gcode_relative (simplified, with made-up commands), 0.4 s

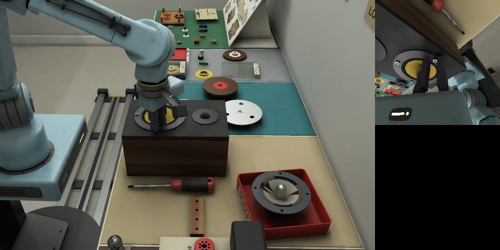R 472 -139 145, 0 0 -100, -60 -80 0, 15. Base. Camera 570 -805 641, -3 80 -60, 100 4 -1

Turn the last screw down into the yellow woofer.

G91 G1 X-0.1 Y0.1 Z0.1 A-0.1 B-0.4 C0.4 S5.5
